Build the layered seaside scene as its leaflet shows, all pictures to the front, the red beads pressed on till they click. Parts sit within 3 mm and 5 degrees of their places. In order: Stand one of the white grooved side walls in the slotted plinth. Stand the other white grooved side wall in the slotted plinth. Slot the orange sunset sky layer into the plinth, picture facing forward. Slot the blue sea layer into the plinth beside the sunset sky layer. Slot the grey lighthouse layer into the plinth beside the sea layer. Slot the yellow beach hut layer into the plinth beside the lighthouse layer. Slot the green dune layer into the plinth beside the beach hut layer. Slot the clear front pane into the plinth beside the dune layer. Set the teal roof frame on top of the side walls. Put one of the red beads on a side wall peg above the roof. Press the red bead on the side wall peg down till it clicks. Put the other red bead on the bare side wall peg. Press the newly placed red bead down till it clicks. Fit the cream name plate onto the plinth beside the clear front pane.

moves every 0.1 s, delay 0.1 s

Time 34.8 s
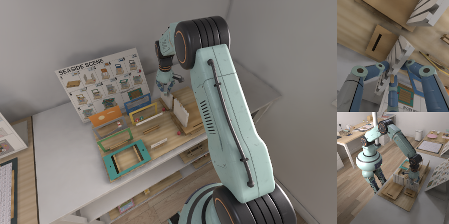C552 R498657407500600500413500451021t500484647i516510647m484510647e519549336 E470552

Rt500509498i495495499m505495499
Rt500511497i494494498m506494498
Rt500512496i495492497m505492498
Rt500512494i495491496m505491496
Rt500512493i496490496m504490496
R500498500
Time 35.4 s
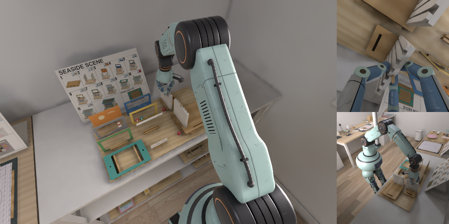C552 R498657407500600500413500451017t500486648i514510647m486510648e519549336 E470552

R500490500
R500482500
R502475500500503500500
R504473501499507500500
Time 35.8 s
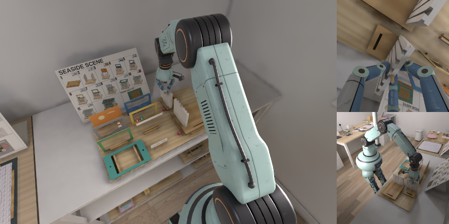C552 R498653407500600500413500451016t500485647i514509647m486509647e519547334 E470552

R509482504500515500500
R514493506500523500500
R518498508500531500500
R521499509500536500500
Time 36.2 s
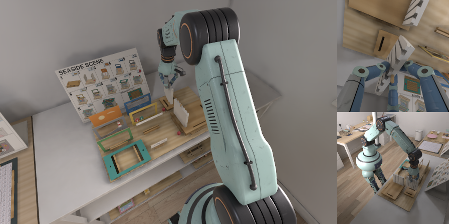C552 R502646408500600500404500471016t500485647i514509647m486509647e522544333 E470552

R523500509500538500500
R523500509500539500500
R522500510500538500500
R523500510500538500500
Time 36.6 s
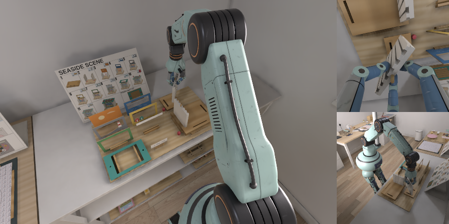C552 R512645412500600500404500527016t500485647i514509647m486509647e526545335 E470552

R523500508500538500500
R523500507500539500500
R523500502500539500500
R523500496500538500500
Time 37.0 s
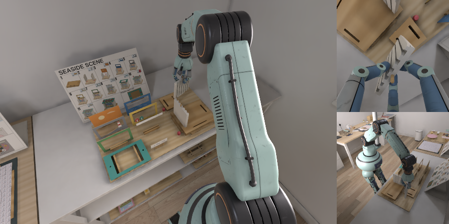C552 R522646416500600499435500576016t500485647i514509647m486509647e531547337 E470552

R523500489500538499500
R523500484500539499500
R523500482500539500500
R524500481500538500500
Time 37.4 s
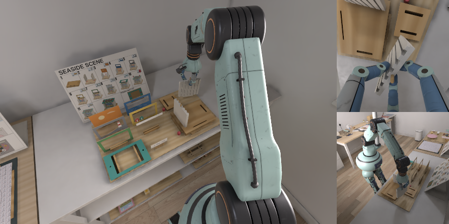C552 R531646412500600499481501598016t500485647i514509647m486509647e535542335 E470552

R523500481500538500500
R523500481500538500500
R524500481500539500500
R523500482500537500500
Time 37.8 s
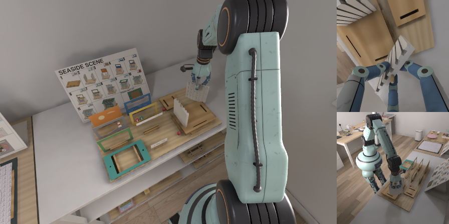C552 R542646403500600500546500589016t500485647i514509647m486509647e540536330 E470552

R520501484500533500500
R515501487500527500500
R510506491499517500500
R505510496499508499500
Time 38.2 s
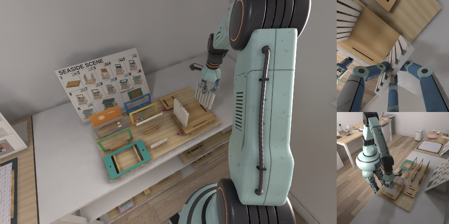C552 R551646396500600500583500556016t500485647i514509647m486509647e544532326 E470552

R502507499500503499500
R500502500500501500500
hold
hold
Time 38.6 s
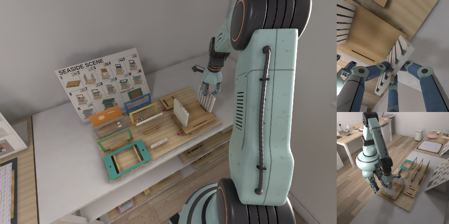C552 R552649394500600500587500549016t500485647i514509647m486509647e545533327 E470552

R500504500499500501500
R500508499
R500509499499501501500
R500508500
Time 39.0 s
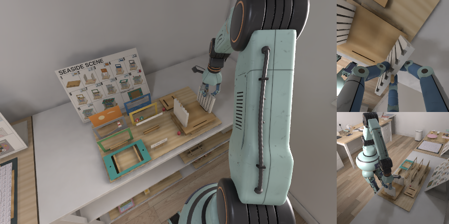C552 R552650394499600499587501549016t500485647i514509647m486509647e545534328 E470552

R500509501
R500510500
R500506500
hold
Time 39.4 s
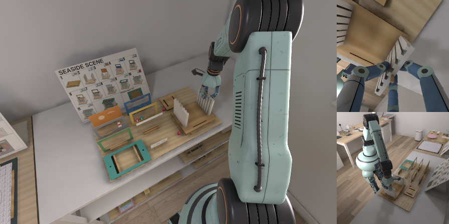C552 R552655394499600498587502548016t500485647i514509647m486509647e545536330 E470552

hold
R500500500
Rt500501500i501500500m499500500
Ri501500500m499500500
R500498500t500499500i501500500m499500500
R500490500t500497500i503501500m498501500
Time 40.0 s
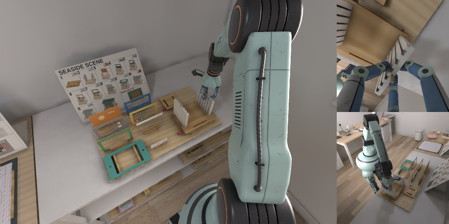C552 R552655394499600498587502549019t500484648i515510647m485510647e545536330 E470552

R500480500t500496499i504502500m496502500
R500471500t500490498i509504499m491504499
R499467499t500492499i505502500m494502500
R493474498500498500500t500495500i503501500m497501500
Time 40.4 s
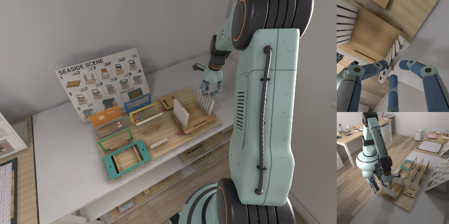C552 R552646394499600498587502549031t500477647i520513647m480513647e545532327 E470552

R484483497500494500500
R467493495501488501500t500501500
R452499492502484501500
R444501490503481501500
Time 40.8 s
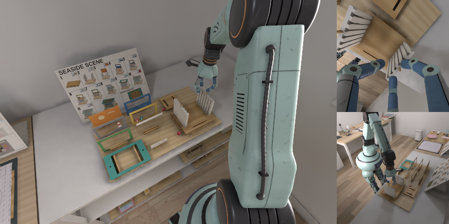C552 R542639393498600499580502559035t500474647i522513647m478513647e541528322 E470552

R440502489503479501500
R439502488503479501500
R438501489503479501500
R440502489503479501500
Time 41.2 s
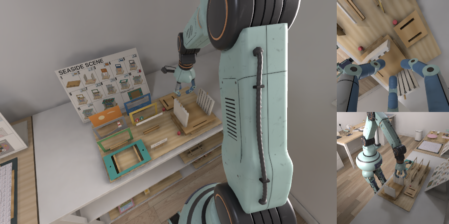C552 R515640388497600504558499581034t500475647i522513647m478513647e531526318 E470552

R440502489503479501500
R439502488503479501500
R439502488503479500500
R439502489503479500500
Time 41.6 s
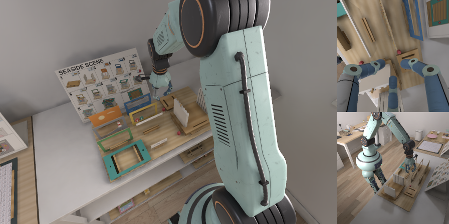C552 R492641384496600507533495594034t500475647i522513647m478513647e520526315 E470552

R439501489503479500500
R439502489504479500500
R439502489504479500500
R440502488504479499500
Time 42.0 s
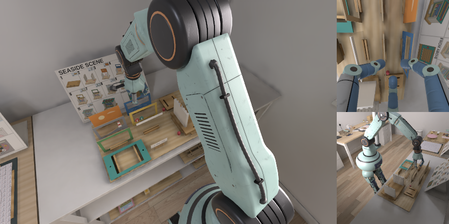C552 R461642379494599511497489599034t500475647i522513647m478513647e508530313 E470552

R440501488504480499500
R439501489504480499500
R443503490504480499500
R453512491503483500500
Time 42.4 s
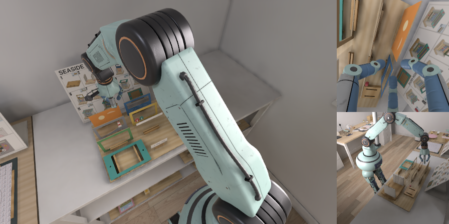C552 R435642374493599514466484593034t500475647i522513647m478513647e495538312 E470552

R466520493502488500500
R480523497502494500500
R493520499501498500500
R499512499
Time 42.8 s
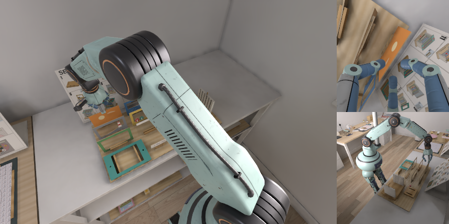C552 R422651372492598516452482586034t500475647i522513647m478513647e486547312 E470552

hold
hold
hold
hold
R501508501t500495500i504502500m495502500
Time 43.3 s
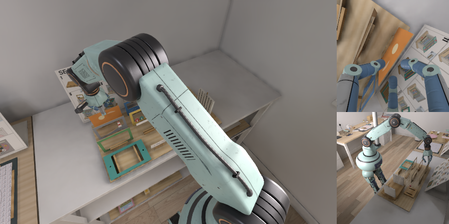C552 R422653372491598516452482586034t500475647i522513647m478513647e485548313 E470552

R501515501
R500516501i504502500
R500513500
R500507500
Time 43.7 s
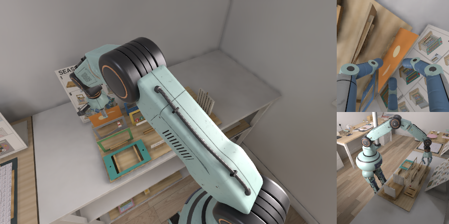C552 R422658372492598516452482586043t500470647i525515647m474515647e484551314 E470552

hold
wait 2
Rt500507502i494496501m506497501
Rt500509501
Rt500510501i494496501m506497501
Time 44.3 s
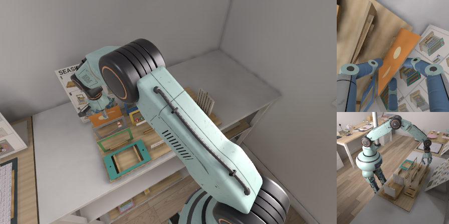C552 R422659372491598516452482586042t500471647i525515647m474515647e483551314 E470552

Rt500513498i492495499m508496499
Rt500514497i492496499m508495499
Rt500514496
Rt500513496
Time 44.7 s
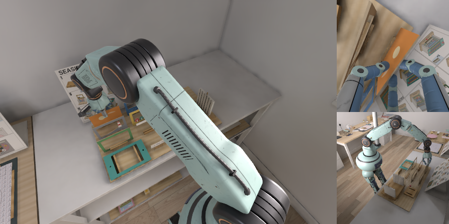C552 R422659372491598516452482586019t500486647i517509647m483510647e483551314 E470552

Rm502499499
Rt500512495i498498499m503498499
Rt500514493i498495497m504495497
Rt500515492i498493497m505493497
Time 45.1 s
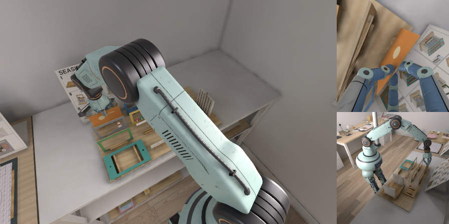C552 R422659372491598516452482586010t500495645i514510648m486510647e483552314 E470552

Rt500515491i497490496m505490495
R500499500t500515490i496487495m506487494
R500491500i495485495m506485494
R500479500
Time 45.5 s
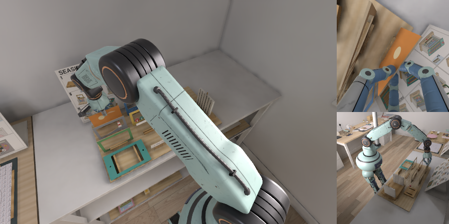C552 R422659372491598516452482586009t500498644i514511647m486511647e483551314 E470552

R500464500
R500453500
R500447499
R501446500
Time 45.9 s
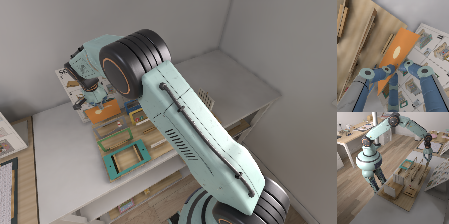C552 R422648372491598516452482586009t500497645i514510647m486510647e487545311 E470552

R506449501500500500500
R513457503
R528471506
R542486509500500499500
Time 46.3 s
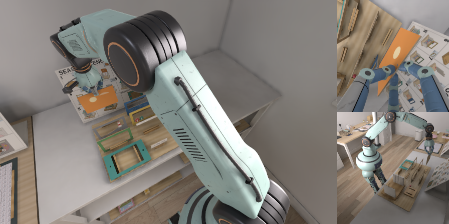C552 R424625373491598516452481586009t500497645i514510647m486510647e493536308 E470552

R551494511
R554497511501500499500
R554498511
R553498511
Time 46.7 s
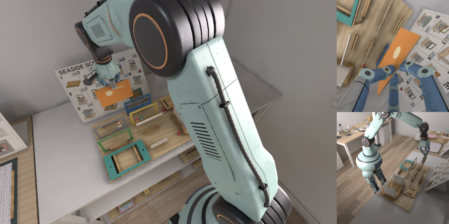C552 R445619377491598517452481586009t500497645i514510647m486510647e505526305 E470552

R553498511500500498500
R554498511
R554498511
R554498511501500499500
